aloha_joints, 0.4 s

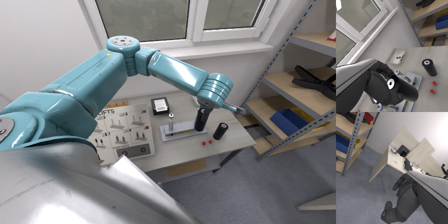R joints 94 58 -89 107 -126 104 -70, 504 -379 280, 0 0 -100, 41 -91 0, 22, tips 16 21 106, 17 72 108, 6 44 74. L joints 100 29 -98 117 55 -96 110, 478 111 269, 0 0 -100, -93 -38 0, 43, tips 16 -16 124, 24 -74 125, 6 -74 126. Torso joints 334. Base. Head 36 48. Camera 123 46 638, 54 39 -74, 59 -81 0
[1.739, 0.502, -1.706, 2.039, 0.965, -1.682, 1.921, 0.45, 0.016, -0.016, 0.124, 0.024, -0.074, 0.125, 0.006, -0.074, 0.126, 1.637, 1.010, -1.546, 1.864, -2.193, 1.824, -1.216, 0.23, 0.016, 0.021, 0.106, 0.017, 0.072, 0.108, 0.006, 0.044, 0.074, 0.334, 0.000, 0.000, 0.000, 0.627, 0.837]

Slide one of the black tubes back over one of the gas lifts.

[1.809, 0.683, -1.637, 2.146, 1.040, -1.701, 1.814, 0.29, 0.017, -0.036, 0.121, 0.023, -0.064, 0.123, 0.006, -0.065, 0.122, 1.638, 1.011, -1.546, 1.866, -2.193, 1.825, -1.215, 0.23, 0.016, 0.021, 0.106, 0.017, 0.072, 0.108, 0.006, 0.044, 0.074, 0.334, 0.000, 0.000, 0.000, 0.626, 0.836]
